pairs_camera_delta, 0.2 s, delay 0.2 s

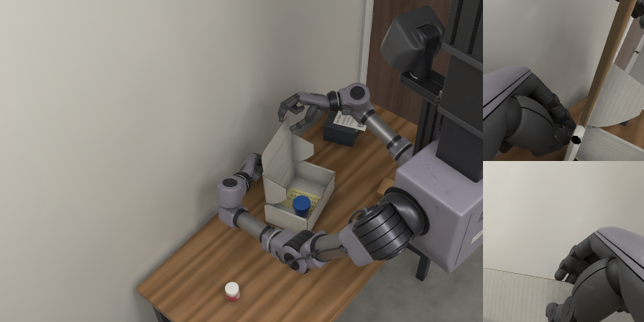R 140 -118 1957, -67 71 23, -74 -65 -17, 28, tips 15 24 124, 22 68 125, 5 67 126, -11 40 66, -27 38 59. L 104 22 2050, 81 12 58, 25 82 -52, 0, tips 15 -42 124, 21 -52 126, 5 -50 125, -12 -41 60, -27 -39 54. Base. Camera 1702, -8 -65 -75

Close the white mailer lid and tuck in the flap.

R: position x=-3 y=+13 z=+3 rotation rx=+0.0 ry=+0.0 rz=+0.0 grip=-14 thumb thumb_x=+0 thumb_y=+6 thumb_z=+0 index index_x=+0 index_y=-8 index_z=+0 middle middle_x=+0 middle_y=-10 middle_z=+0 ring ring_x=+0 ring_y=+0 ring_z=+0 little little_x=+0 little_y=+0 little_z=+0 | L: position x=+3 y=+1 z=-1 rotation rx=+0.1 ry=+0.1 rz=+0.0 thumb thumb_x=+1 thumb_y=-4 thumb_z=-1 index index_x=+0 index_y=+3 index_z=-1 middle middle_x=+0 middle_y=+0 middle_z=-1 ring ring_x=+0 ring_y=+0 ring_z=+0 little little_x=+0 little_y=+0 little_z=+1 | base forward=+0 left=+0 turn_left=+0.0
